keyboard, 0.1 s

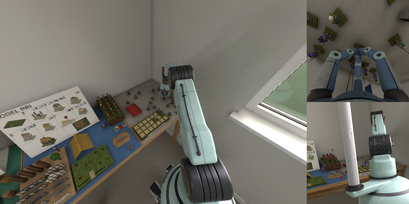R 104 650 711, 0 100 0, -74 0 67, 6, tips 0 -11 147, 9 6 146, -9 6 146. Base. Head -41 46. Camera 698, 0 72 70, 100 0 0

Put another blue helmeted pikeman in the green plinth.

> r4 x6
